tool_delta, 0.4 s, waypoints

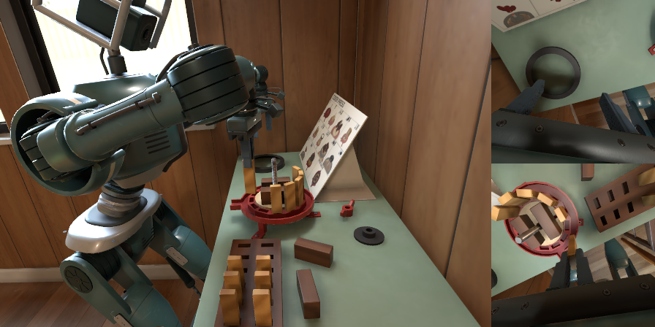R -18 271 677, -1 100 -1, -34 -1 -94, 11. L 34 311 1081, 1 100 -1, -57 0 -82, 91. Base. Camera 480, -4 38 93, 100 10 0

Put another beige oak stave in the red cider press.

R517391476501499519489 L500500500500500500500 B500500500
